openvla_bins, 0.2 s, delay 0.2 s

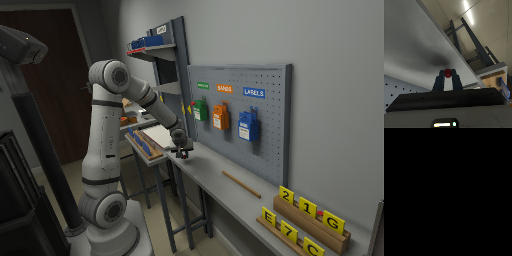R -39 145 1091, 12 63 77, -99 12 5, 17. Base. Camera 543, -13 -93 -35

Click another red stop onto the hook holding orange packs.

142 96 101 129 160 144 0 128 128 128
